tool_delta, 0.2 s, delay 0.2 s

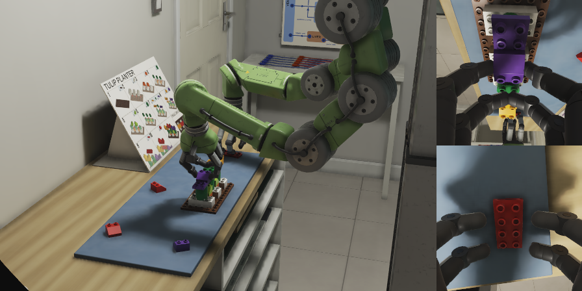R 53 697 1866, 0 100 0, 44 0 90, 42, tips 18 -29 131, 18 29 131, -18 29 130, -18 -29 130. L -27 617 1511, 12 90 43, -96 0 27, 25, tips 18 20 146, 18 -21 147, -18 -5 141, -18 5 141. Base. Camera 724, 0 34 94, 100 -1 0

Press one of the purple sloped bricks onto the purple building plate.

R501500517500500500494t500503499i500497500m500497500r500502500 L500500499500500500505t500503500i500497500m500497501r500503501 B500500500
